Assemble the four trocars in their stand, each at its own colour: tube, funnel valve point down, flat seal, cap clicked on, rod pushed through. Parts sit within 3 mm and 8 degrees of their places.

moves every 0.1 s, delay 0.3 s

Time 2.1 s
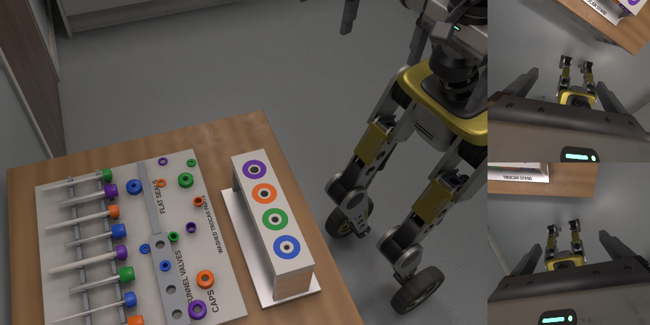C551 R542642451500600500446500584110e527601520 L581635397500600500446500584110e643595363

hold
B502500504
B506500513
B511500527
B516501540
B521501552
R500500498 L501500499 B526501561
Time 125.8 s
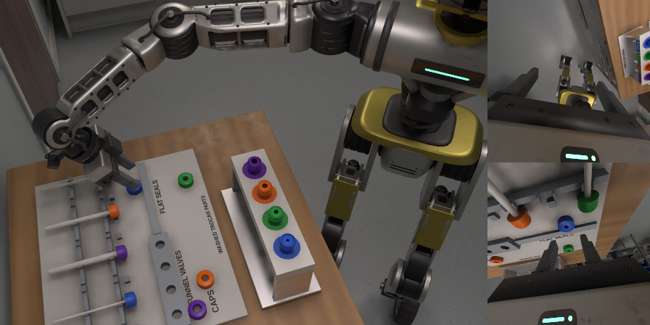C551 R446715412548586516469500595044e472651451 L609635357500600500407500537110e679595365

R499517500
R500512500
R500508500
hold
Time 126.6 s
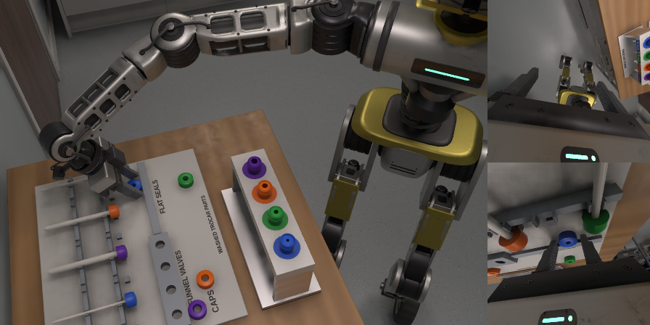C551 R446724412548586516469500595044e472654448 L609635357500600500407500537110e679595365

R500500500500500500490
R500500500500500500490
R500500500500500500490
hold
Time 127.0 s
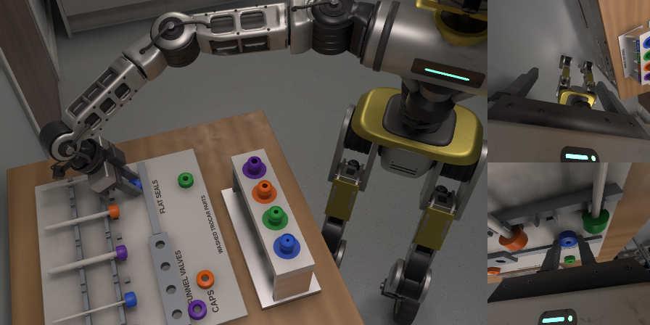C551 R446724412548587515469500595032e472654449 L609635357500600500407500537110e679595365

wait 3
R501490500
R503480498500502500500
R513471491500506500500
R524467483500510500500
R532467478500512500500
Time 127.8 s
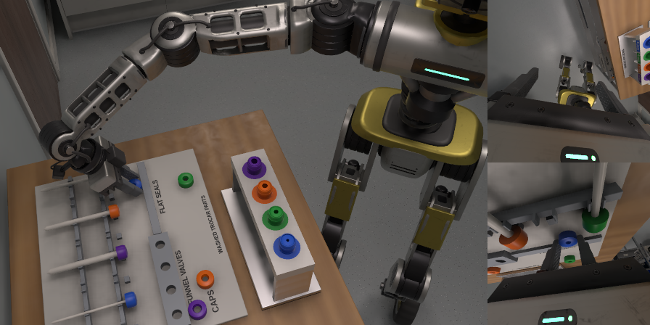C551 R446722412548587515469500595032e472653449 L609635357500600500407500537110e679595365

R535470475500512500500
R537473474500512499500
R539475473500513499500
R539476473500513499500
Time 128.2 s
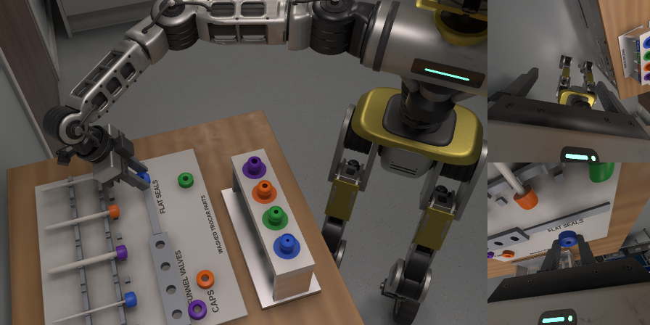C551 R455709406548587509481500598032e472649457 L609635357500600500407500537110e679595365

R539476473500513499500
R539478472500513499500e500493498 Le499500500
R540479472500512500500
R540480472500512500500
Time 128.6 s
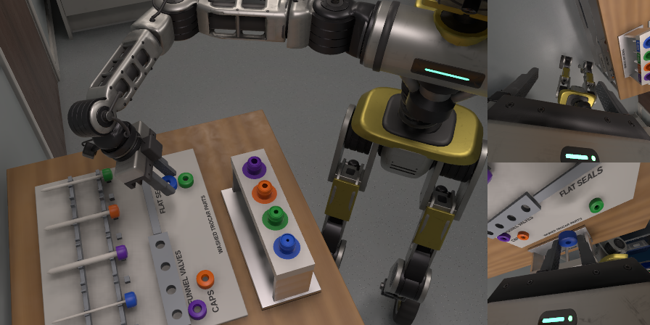C551 R471698395549587500499500600032e472647461 L609635357500600500407500537110e679595365

R540481472500512499500
R540482471499513499500
R541484471499513500500
R541487471500512500500
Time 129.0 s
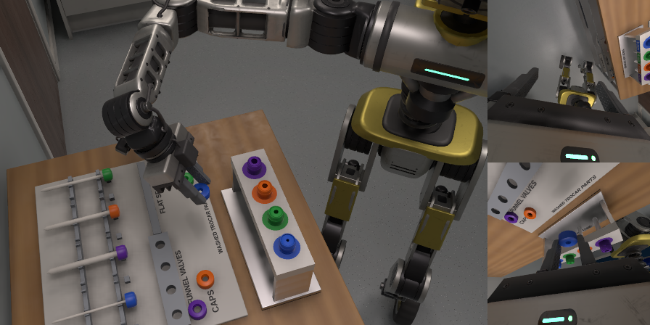C551 R488689383548587492517500598032e472645459 L609635357500600500407500537110e679595365

R539491472500512500500
R530498478500510500500e501492483
R521505486499507499500e501496489
R510505493
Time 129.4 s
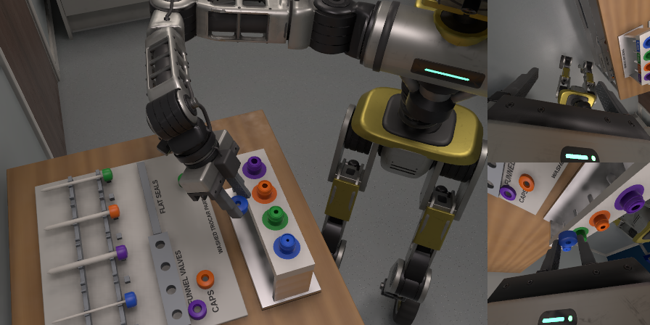C551 R506682371546587483535500594032e472643451 L609635357500600500407500537110e679595365

hold
hold
hold
hold
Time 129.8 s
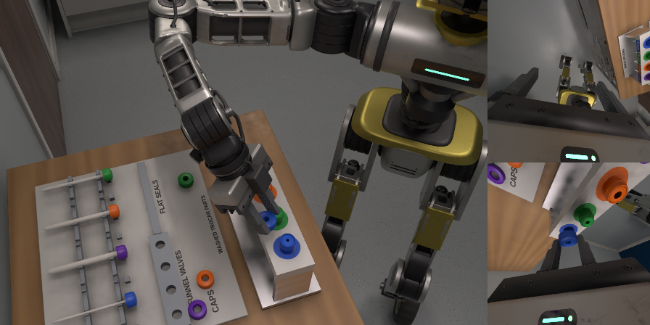C551 R516683364545587477545500589032e472641445 L609635357500600500407500537110e679595365

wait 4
R508501496
R516503492
R520505490
R519506491
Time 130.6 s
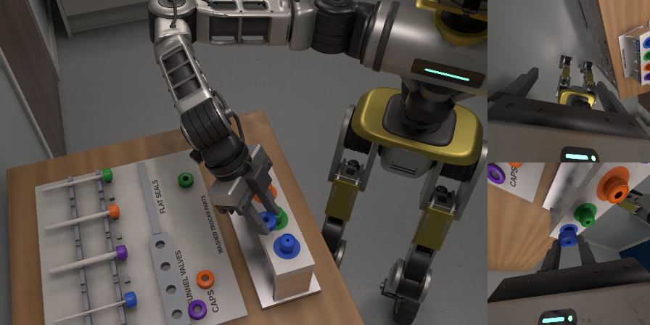C551 R516683364545586477545500589032e472641446 L609635357500600500407500537110e679595365

R513507493500501500500
R507508496
R503507499
R501506500
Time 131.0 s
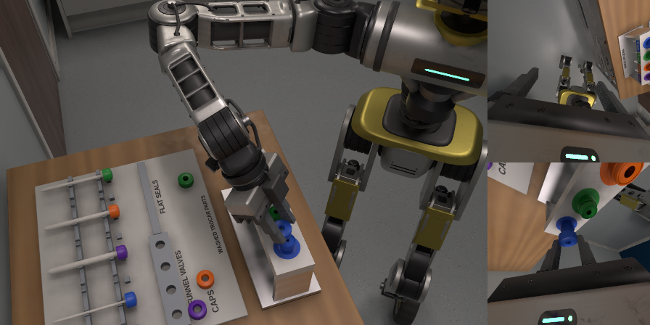C551 R523685360545587477545500589032e473641440 L609635357500600500407500537110e679595365

R500505500
R500504500
R500503500
R500503500
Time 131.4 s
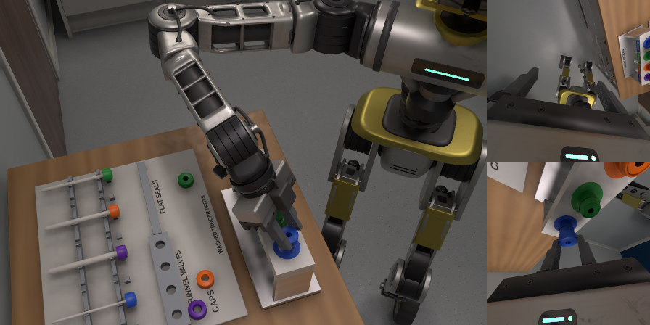C551 R525688359544587477545500589032e473642438 L609635357500600500407500537110e679595365

hold
R499501500
hold
hold
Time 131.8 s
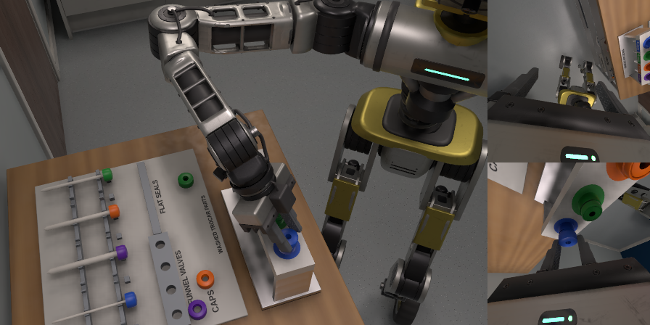C551 R525689359545587477545500589032e473642438 L609635357500600500407500537110e679595365

hold
R500503500
R500506500
R500508500
R500510500
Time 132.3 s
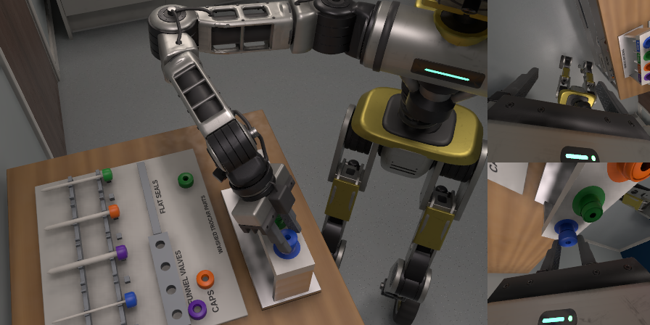C551 R525689359545587477545500589032e473642438 L609635357500600500407500537110e679595365

R500512500
R500514500
hold
hold
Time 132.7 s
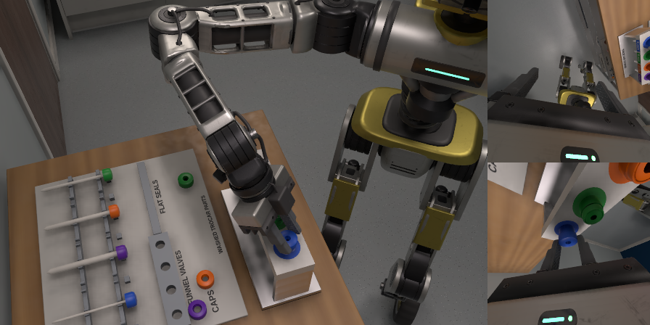C551 R525690359545586477546501589032e473643439 L609635357500600500407500537110e679595365

R500510500
R500505500
R500501500
R500497500
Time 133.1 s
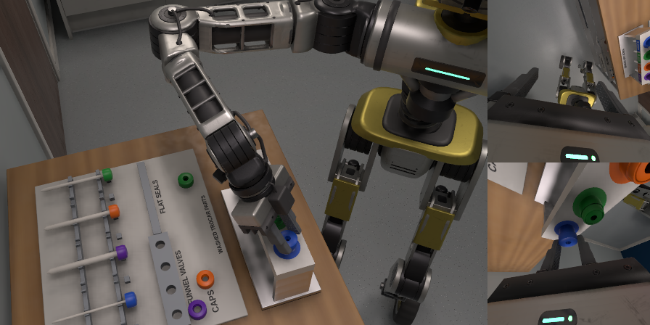C551 R525690359545586476546501589032e473643439 L609635357500600500407500537110e679595365

R500495500
R500495500
R500497500
hold
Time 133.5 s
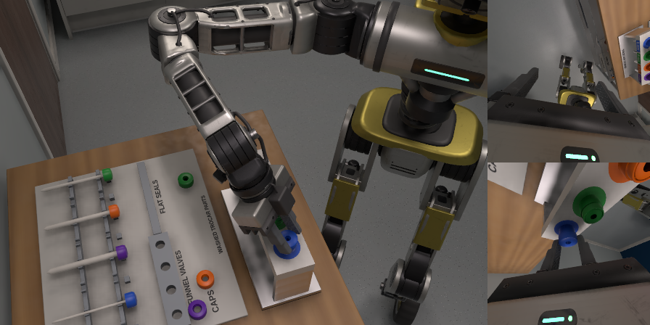C551 R525690359545586477545500589032e473643438 L609635357500600500407500537110e679595365

hold
hold
R500503500
R500506500
R500506501
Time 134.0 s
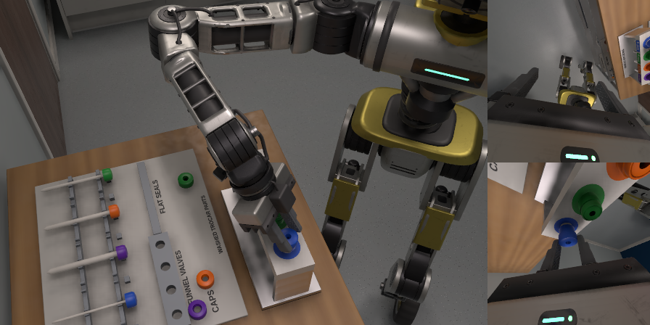C551 R525689359545587477545500589032e473643438 L609635357500600500407500537110e679595365

R500504501500500500512
R500503500
hold
hold
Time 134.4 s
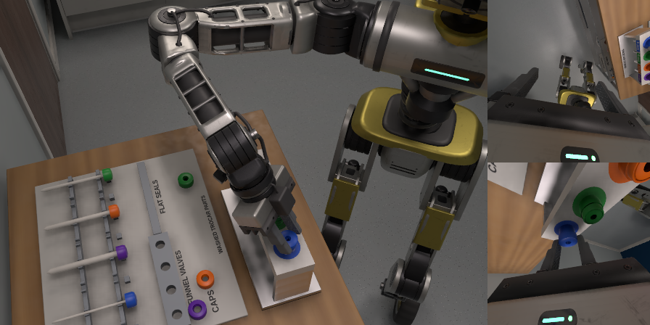C551 R525690359545586477546500589032e473643438 L609635357500600500407500537110e679595365

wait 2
R499490501e500493502
R496480505
R484480517
R473487530
